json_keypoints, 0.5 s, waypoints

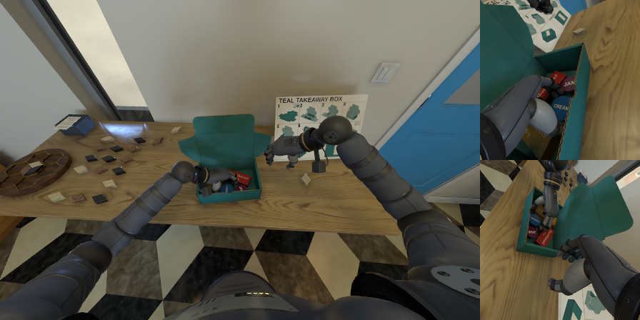R 479 -191 166, 15 -8 -99, 44 90 0, 50, tips 15 14 124, 21 79 125, 4 79 125, -13 80 122, -27 82 109. L 479 7 28, -8 -18 -98, -55 83 -11, 63, tips 15 -7 124, 24 -85 126, 6 -84 126, -10 -41 60, -22 -40 54. Base. Head -6 49. Camera 128 -8 615, 65 -7 -76, -11 -99 0
{"right": {"points": [461.2, -182.1, 284.8, 464.2, -222.5, 166.6, 494.6, -159.9, 166.4], "thumb": [14.8, 14.5, 124.1], "index": [20.6, 79.0, 125.1], "middle": [4.1, 79.2, 125.2], "ring": [-12.7, 79.8, 121.5], "little": [-27.1, 81.9, 109.1]}, "left": {"points": [488.0, 29.1, 145.7, 455.9, 41.7, 23.5, 501.3, -26.9, 32.5], "thumb": [14.9, -6.8, 124.4], "index": [24.1, -84.6, 125.6], "middle": [6.1, -84.5, 125.8], "ring": [-9.8, -40.5, 59.6], "little": [-21.8, -39.9, 54.3]}, "base": [0.0, 0.0, 0.000], "head": [-0.108, 0.857]}

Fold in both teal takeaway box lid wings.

{"right": {"points": [461.3, -182.1, 284.7, 464.3, -222.5, 166.5, 494.6, -159.9, 166.4], "thumb": [14.9, 14.6, 124.2], "index": [20.7, 78.9, 125.1], "middle": [4.2, 79.5, 125.6], "ring": [-12.6, 79.9, 121.5], "little": [-28.0, 81.1, 109.6]}, "left": {"points": [487.5, 29.0, 190.1, 455.7, 41.1, 68.1, 500.4, -26.4, 76.9], "thumb": [14.7, -8.7, 124.4], "index": [24.0, -85.1, 125.6], "middle": [6.0, -85.0, 125.8], "ring": [-9.9, -41.8, 64.5], "little": [-20.8, -38.9, 58.3]}}
